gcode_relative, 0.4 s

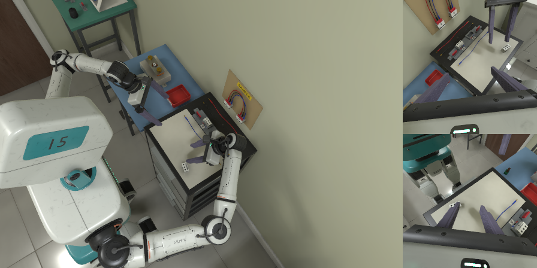R 457 -42 71, -39 42 -82, 73 68 1, 62. L 441 174 140, 42 -39 -82, -69 -73 0, 128. Base. Camera 191 -350 1128, 30 31 -90, 83 -56 8

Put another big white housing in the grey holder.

T1 G91 G1 X-17.4 Y-14.0 Z-0.3 A-0.2 B0.1 C15.9 S62.4
